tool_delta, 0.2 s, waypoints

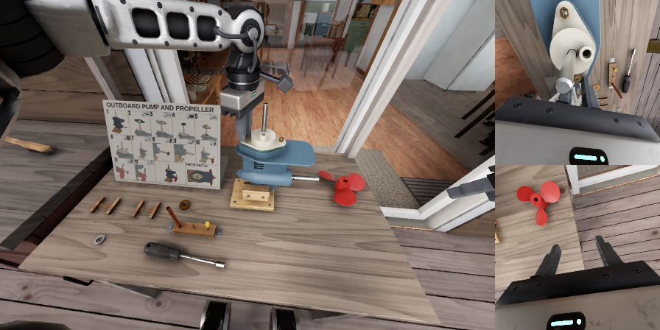R 465 278 196, 3 94 34, 100 0 -9, 66. L -8 244 359, 0 100 1, -49 1 -87, 16. Base. Head 5 45. Camera 510, 0 71 71, 100 0 0

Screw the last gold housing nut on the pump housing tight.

R500500500 L502503500499500396499 B500500500
